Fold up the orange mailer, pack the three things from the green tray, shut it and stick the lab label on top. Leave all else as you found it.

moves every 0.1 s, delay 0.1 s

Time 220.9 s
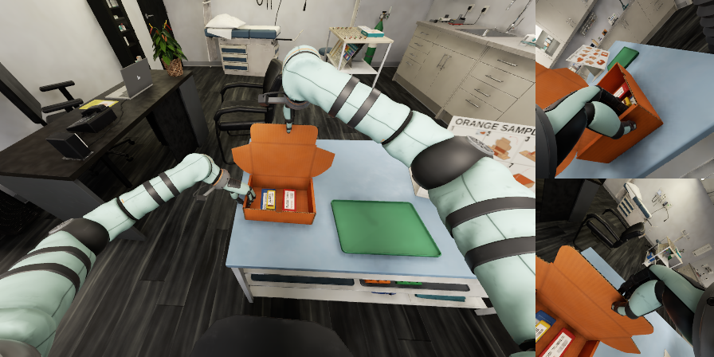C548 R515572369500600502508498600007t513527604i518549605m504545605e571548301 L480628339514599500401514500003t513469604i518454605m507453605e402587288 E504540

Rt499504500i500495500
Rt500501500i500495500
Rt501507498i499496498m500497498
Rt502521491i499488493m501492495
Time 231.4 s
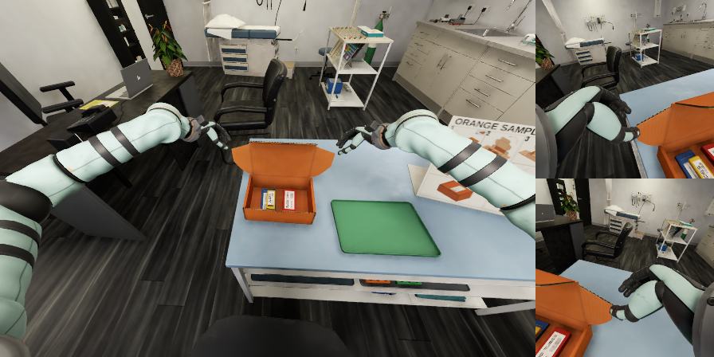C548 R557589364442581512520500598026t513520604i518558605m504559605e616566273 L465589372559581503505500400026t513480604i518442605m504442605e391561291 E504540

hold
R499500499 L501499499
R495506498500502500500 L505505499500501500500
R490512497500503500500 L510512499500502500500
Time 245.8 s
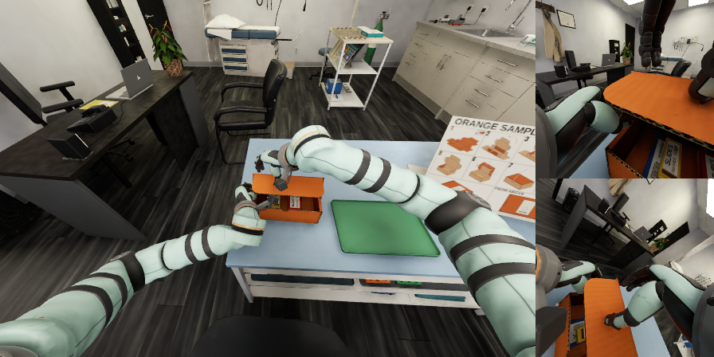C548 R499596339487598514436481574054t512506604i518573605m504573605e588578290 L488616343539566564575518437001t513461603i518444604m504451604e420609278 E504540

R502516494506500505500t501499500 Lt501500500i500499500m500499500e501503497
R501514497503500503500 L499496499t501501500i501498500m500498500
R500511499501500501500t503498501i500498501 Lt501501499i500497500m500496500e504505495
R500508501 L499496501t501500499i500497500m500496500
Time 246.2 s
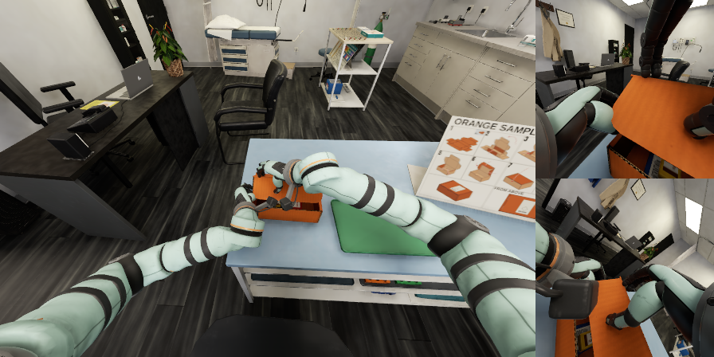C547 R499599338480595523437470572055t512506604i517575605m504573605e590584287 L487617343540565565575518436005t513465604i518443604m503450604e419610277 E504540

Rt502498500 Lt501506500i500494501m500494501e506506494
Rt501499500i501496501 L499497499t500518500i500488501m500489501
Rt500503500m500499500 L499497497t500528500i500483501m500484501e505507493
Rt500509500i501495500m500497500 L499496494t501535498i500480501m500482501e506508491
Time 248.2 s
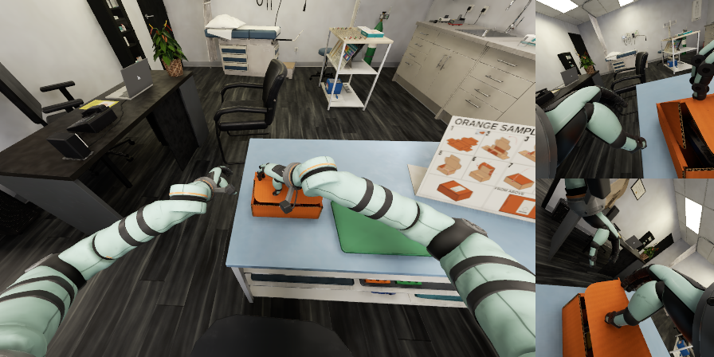C548 R499601337481596522437471572051t513508605i518571606m503572605e590585286 L469609348542585530524521405060t513497604i518425605m503424605e392590276 E504540

L494501515494523511500
L494501516494523512500
L496501516495523512500
L501501517498524511500
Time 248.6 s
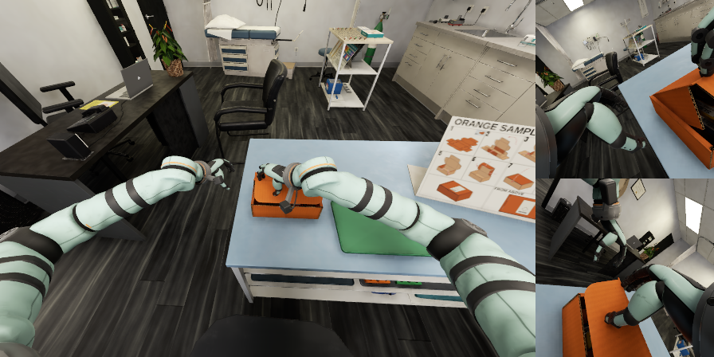C548 R499601337481596522437471572052t513508605i518572606m503572605e590585286 L466610354533594508486514402060t513497604i518425605m503424605e389576284 E504540

L507503518502524509500
L512505519505523508500
L514506519507524508500
L516506519508524508500
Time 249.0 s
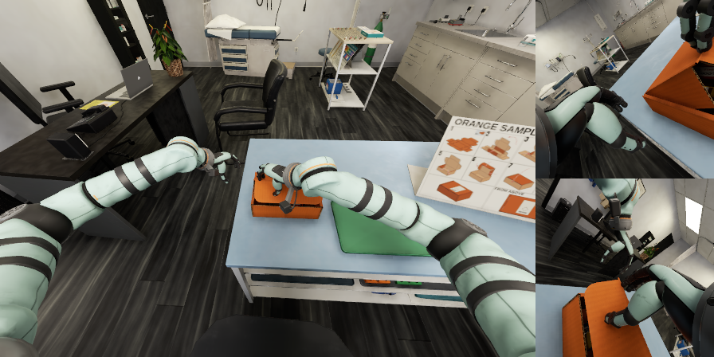C548 R499601337481596522437471572052t513507605i518572606m503572605e590585285 L469613363521598502450512414060t513497604i518425605m503424605e396574291 E504540

L516506519508523508500
L513505516507520506500
L510503512506515505500
L505501506504509503500
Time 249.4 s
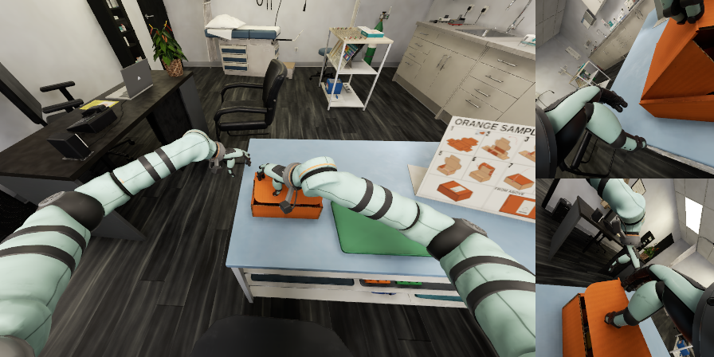C548 R499601337481596522437471572052t513507605i518572606m503572605e590585285 L475616371513599507424514436060t513497604i518425605m503424605e406575297 E504540

hold
Rt499499500
hold
hold
hold
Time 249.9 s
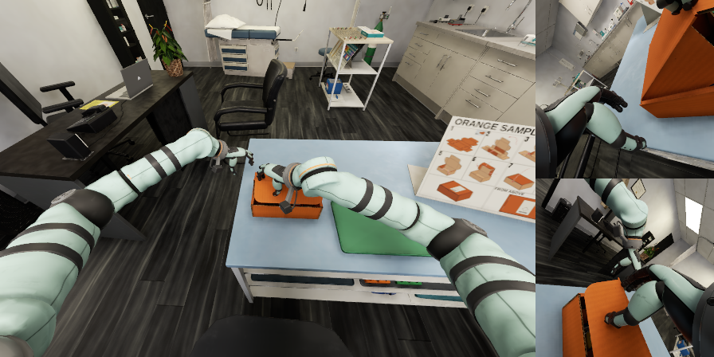C548 R499601337481596522437471572052t513507605i518572606m503572605e590585285 L475617372511599509421514441060t513497604i518425605m503424605e407575298 E504540

R501499499
R501499500
hold
L501498499
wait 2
L510503502500501500500
L519509505500502500500
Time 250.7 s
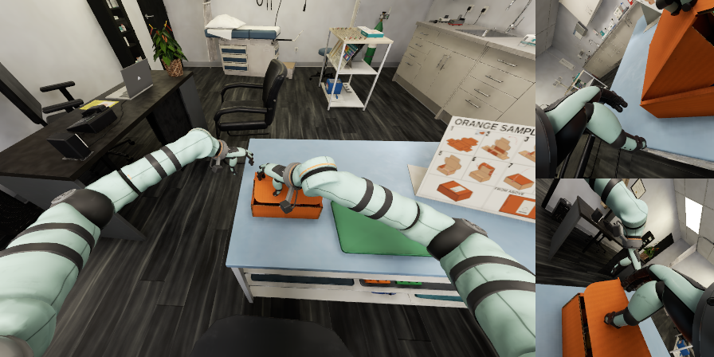C548 R499601337481596522437471572053t513507605i518572606m503572605e590585286 L477618373511599508420514441060t513497604i518425605m503424605e409575299 E504540

L524513506500502500500
L524516503
L522518498501501500500
L518518494
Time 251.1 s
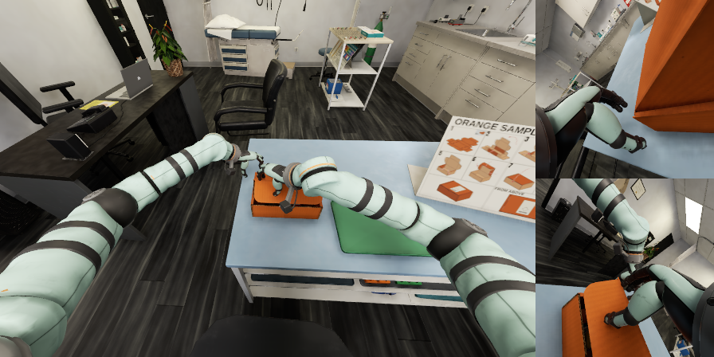C548 R499601337481596522437471572053t513507605i518572606m503572605e590584285 L487625374512599508419514443060t513497604i518425605m503424605e418579301 E504540

L512512492
L507505490
L504501490
L503499491
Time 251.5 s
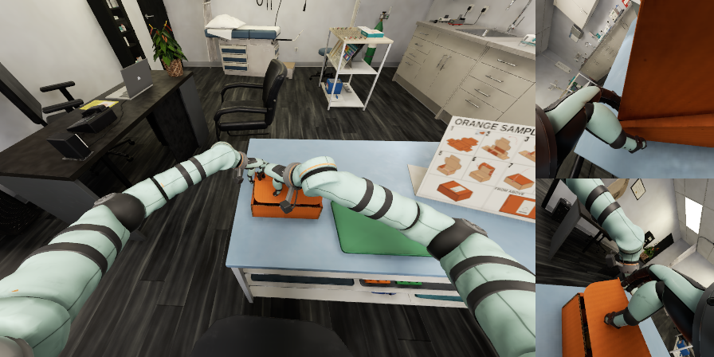C548 R499601337481596522437471572053t513507605i518572606m503572605e590584285 L491629371512599509419514443060t513497604i518425605m503424605e419582300 E504540

L502499494
hold
hold
R503502502501503501500
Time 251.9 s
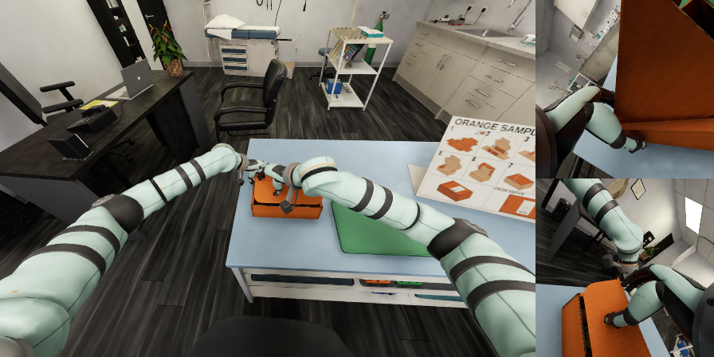C548 R499601337481596522437471572053t513506605i518572606m503572605e590584285 L491629370512599508419514443060t513497604i517424605m503424605e418582300 E504540

R505504505502506502500 Li501501500
R503506506502507501500t499505500i500495500m500494500 Li502501500
R500507508501507500500
R498507510498507499500
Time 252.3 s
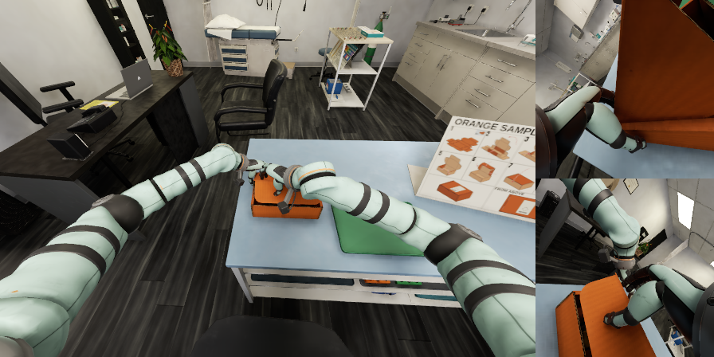C548 R500604341482595526445469577051t514506605i518570606m504568605e588588284 L491629370512599508419514443060t513497604i517424605m503424605e418582300 E504540

R497507511496506497500
R497506511493505495500
R497506512491504494500
R498505512490504494500
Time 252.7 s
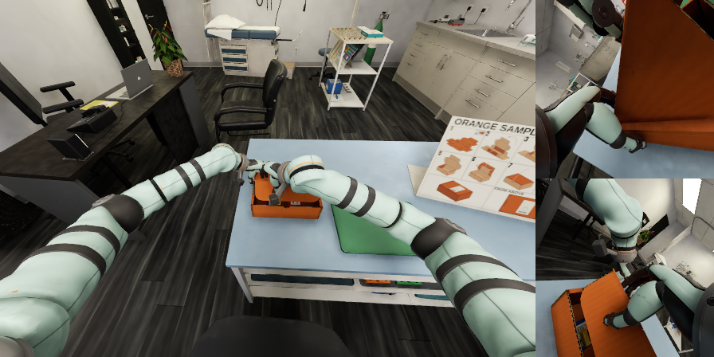C547 R500607346490598517450480584051t514504605i518569606m504566605e582585289 L491629370512599508419514443060t513497604i517424605m503424605e418582300 E504540

R498504511490503494500 Li502501501
R499502507494501496500
hold
Li502502500
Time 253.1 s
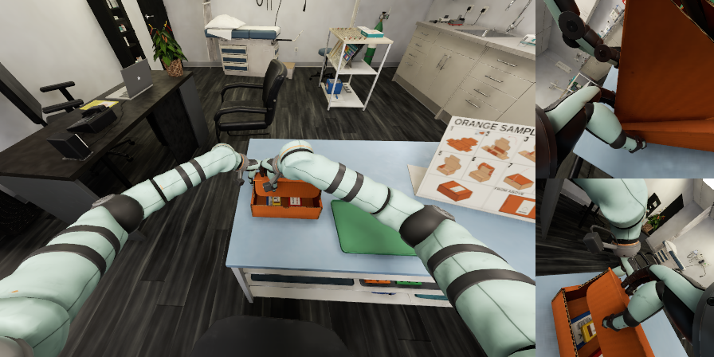C548 R499608348495600508451491587053t514502604i518570606m504566605e578582292 L491629370512599508419514443060t513497604i518423606m503424605e418582300 E504540

L500499498
R500501499501500500500 Li502503500
R500504496504500502500 Li501503500
R501508492508500504500
R501511489511500506500
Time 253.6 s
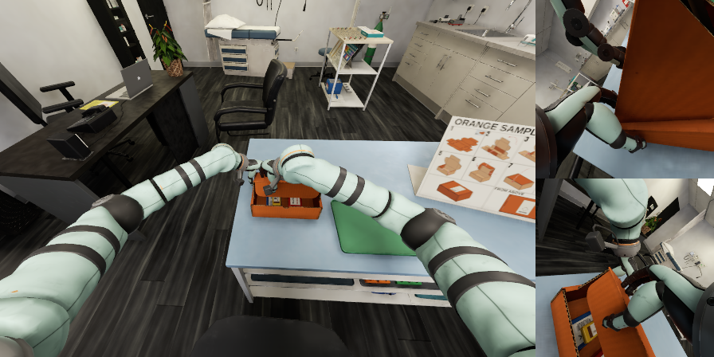C548 R499610347492599514452484586053t514503604i518570606m504566605e580585289 L491629370512599508419514443060t513497604i518424605m503424605e418582300 E504540

R501513488512500507500 L500498498500500501500
R501514488512500507500
R501513489511500506500
R501512491504499502500
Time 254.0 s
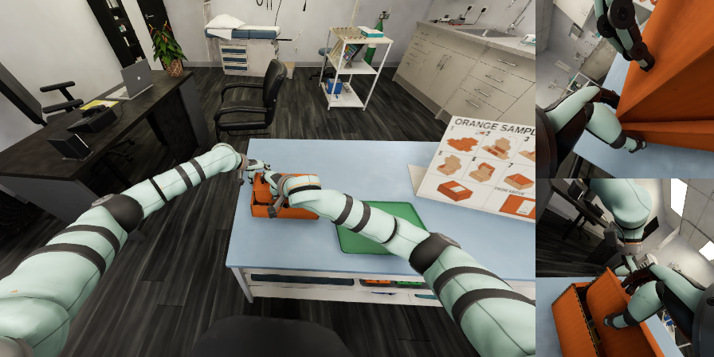C548 R499615343483593531455464582052t513505605i518571606m503568605e584596280 L491629370511599508419514443060t513497604i518425605m503424605e418582300 E504540

R500510493495499497500
R500507494489500494500
R499505495485500492500
R499505497484499490500 L498495502
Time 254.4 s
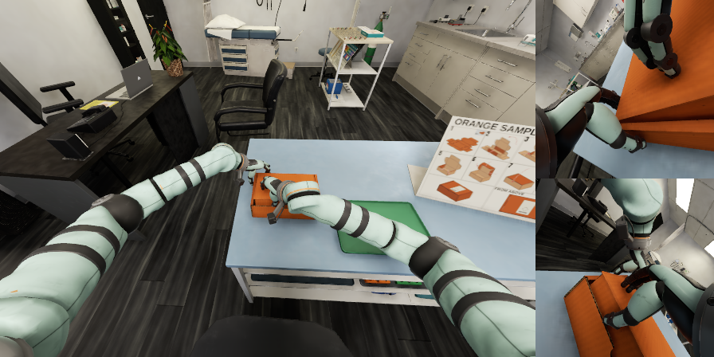C548 R500619340490598518453479586051t514506605i518570606m503569605e582594282 L491629370511599508419514443059t513497604i518425605m503424605e418582300 E504540

R499505498484499490500 L495491505i500501501
R499504499485500492500 L488483506i499500500
R499503500487500494500t499499500i500502500m500502500 L480475504i499499500
R499501499493500496500m500505500 L475468498
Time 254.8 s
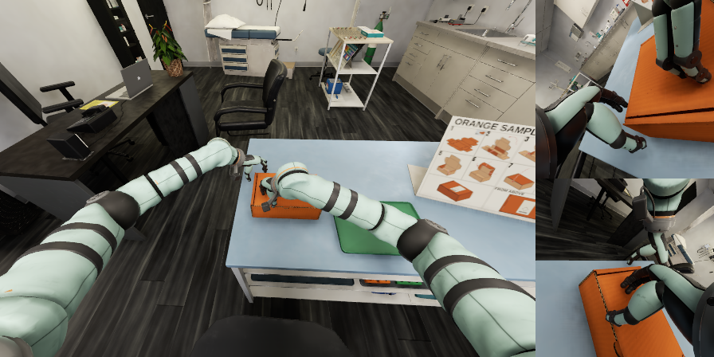C548 R499622339502600496451504587045t513510605i518569606m503567605e576588288 L486623372511599508419514443059t513497604i518426606m503424605e415578300 E504540

R500499498498500498500t500495500i500505500m500506501 L473466494i500499500
R501494498 L477472494i500499500
R502488499i500505499m500503500 L483479496
R506479499i500501500 L491488497
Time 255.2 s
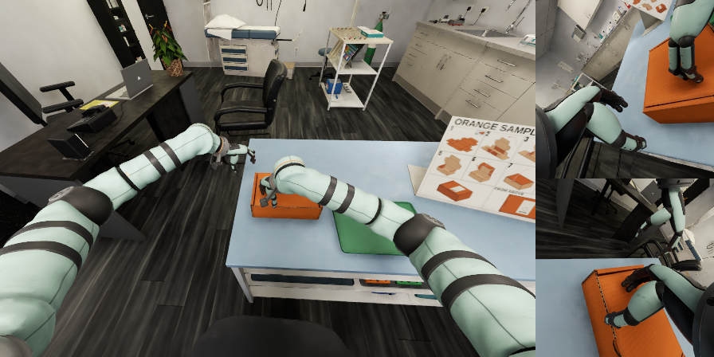C548 R500619339503600494451507587055t513506605i518574605m503573606e576586290 L476611371511599509419514443060t513497604i518425606m503424605e406573298 E504540

R513473497
R523472494i500499500
R531475492
R529479493i500499500
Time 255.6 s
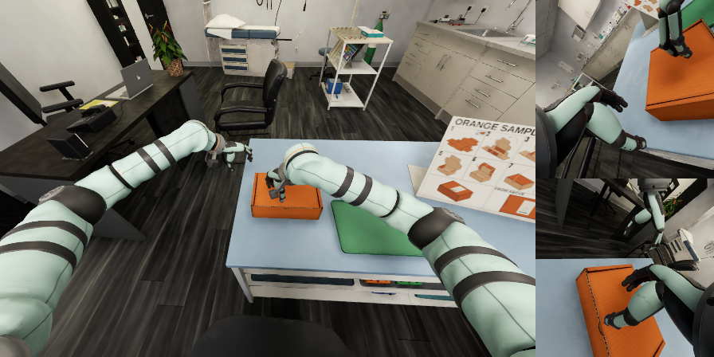C548 R509608337503600494451506587055t513506605i518573605m503573605e585581289 L475610370511599508419514443060t513497604i518425606m503424605e405572298 E504540

R521485494
R511492497
R503497499
hold
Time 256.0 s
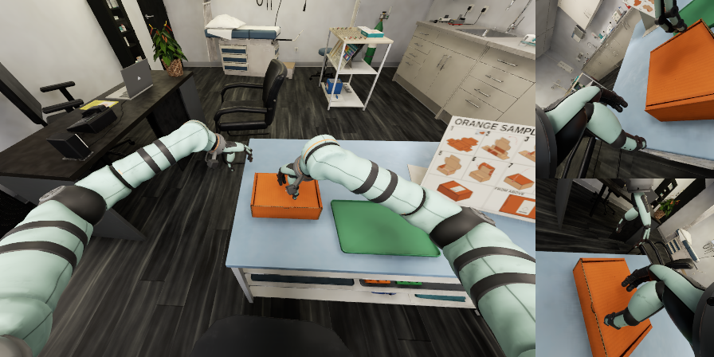C548 R514604336503600494451507587055t513506605i518573605m503573605e590579288 L475610370511599508419514443060t513497604i518425606m503424605e405572298 E504540

hold
R510498495 L494496490499499500500
R522497491 L487494480499497501500
R534496487501500501500 L479492471499495502500
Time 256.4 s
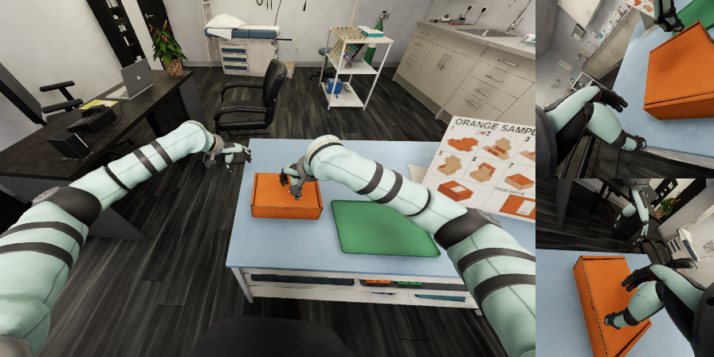C548 R519604334503600494451507587055t513506605i518573605m503573605e594578286 L472609366510599508420513441060t513497604i518425606m503424605e400571295 E504540

R543496484 L473490463498494502500
R546496483501499501500 L470490459497494503500
R546496483501499500500 L470490459496493503500
R546497483501500500500 L470491459496493502500
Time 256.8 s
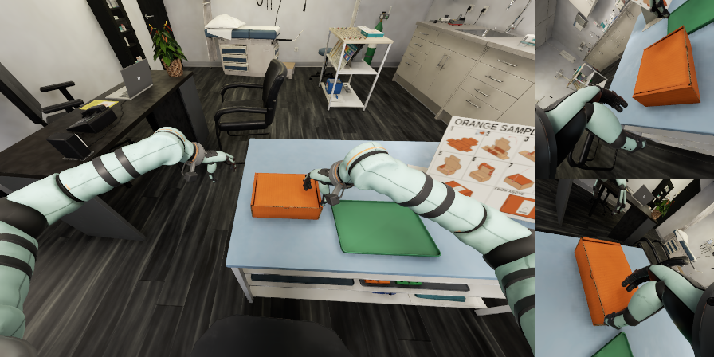C548 R538603328502600497451504587055t513506605i518573605m503573605e611577273 L459605350506600506426508433060t513497604i518425606m503424605e384564283 E504540

R546497484501500501500 L470491459497494503500
R547496484 L470490459497494503500
R547496483501500500500e527488458 L471491461496494503500
R546496483501499500500e524487456 L476492468496495502500
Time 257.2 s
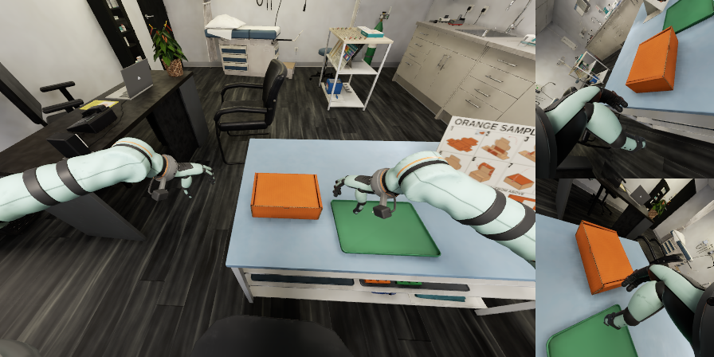C548 R559602321501600499450501587055t513506605i518573605m503573605e626571254 L446602332501600502433503426060t513497604i518425606m503424605e373552268 E504540

R545497484501499500500 L483494476497496501500
R537497488501500500500 L491496488
R526498491 L497498496
R513499495
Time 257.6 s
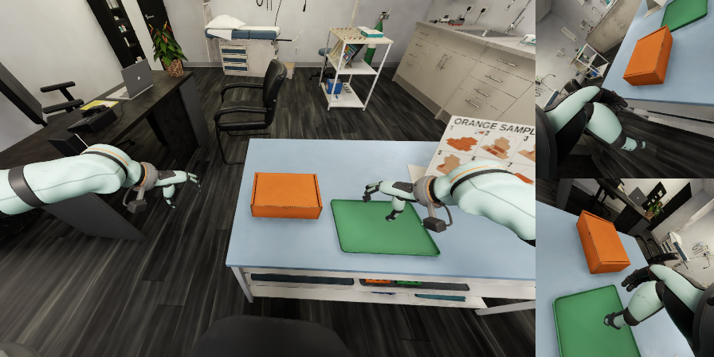C547 R574601315500600500450500586055t513506605i518573605m503573605e632564239 L441600326500600500436501423060t513497604i518425606m503424605e370545262 E504540

R504499498
hold
R500498499
hold
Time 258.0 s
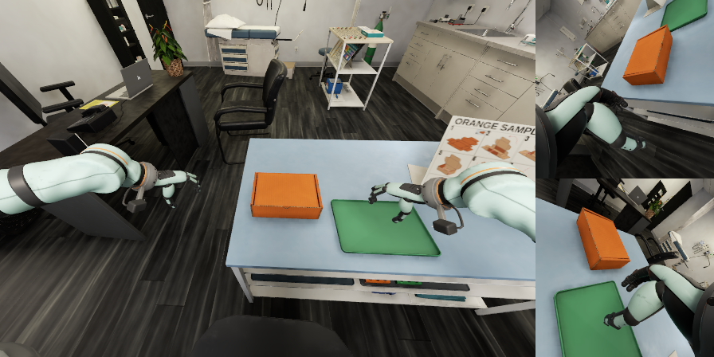C548 R576601315500600500450500586055t513506605i518573605m503573605e633563237 L441600326500600500436500423060t513497604i518425606m503424605e370545262 E504540

hold
L500499499 B500499500
B500496500
B500492500
B500488499
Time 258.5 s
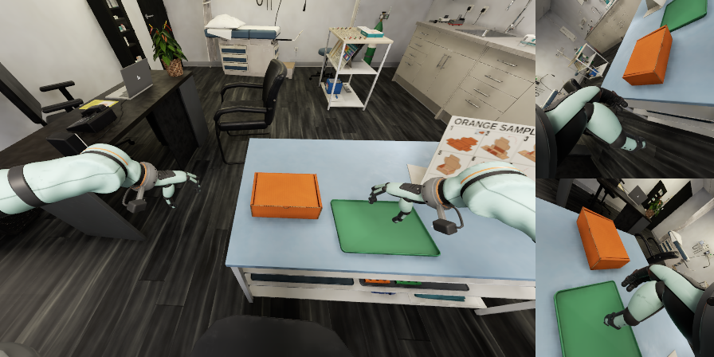C548 R576600315500600500450500586055t513506605i518573605m503573605e634563237 L441601326501600500436500423060t513497604i518425606m503424605e371545262 E504540

B500483499
B500479499
B500474499
R501499499 B500470498
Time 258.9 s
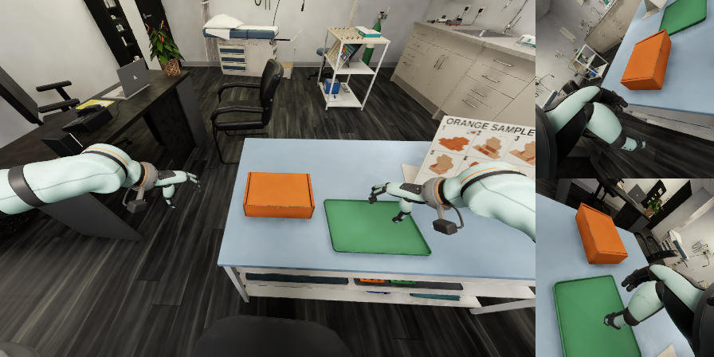C548 R576600315500600500450500586055t513506605i518573605m503573605e635563237 L441600326501600500436500424060t513497604i518425606m503424605e372546262 E504540

B499467498
B499463498
B500459498
B500455497
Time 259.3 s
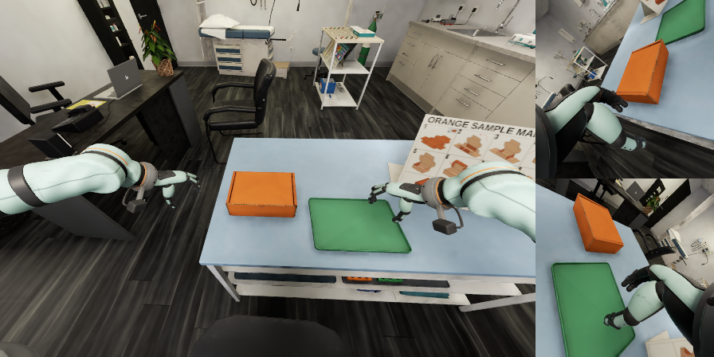C548 R576600315500600500450500586055t513506605i518573605m503573605e636563237 L441601326501600500436500423060t513497604i518425606m503424605e373545262 E504540

B500452497
B500449497
B499446497
B499443497
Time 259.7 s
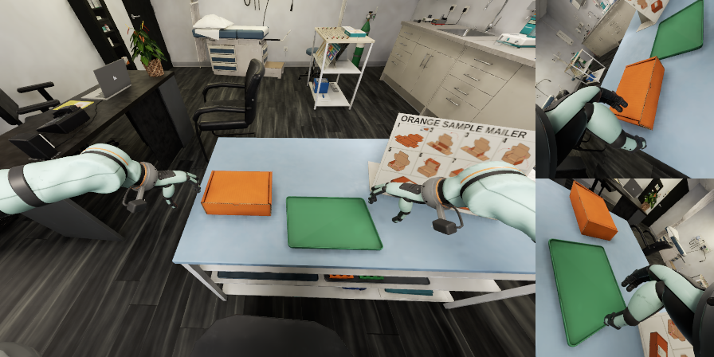C548 R576601315500600500450500586055t513506605i518573605m503573605e636563237 L441601326501600500436500423060t513497604i518425606m503424605e373545261 E504540

B500440496
B500437496
B499435497
B499434497
